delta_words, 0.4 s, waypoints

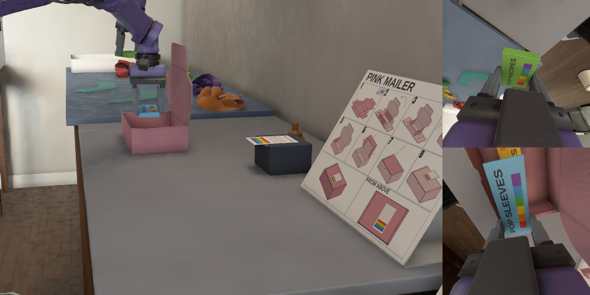R -197 279 1541, 0 100 -1, 98 0 19, 55. L -307 150 1920, -19 96 22, -77 0 -64, 60. Base. Camera 401, 0 24 97, 100 -1 0

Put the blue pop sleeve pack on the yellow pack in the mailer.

R left 9 down 14 away 102 ccw 5 close 2 L right 0 close 3
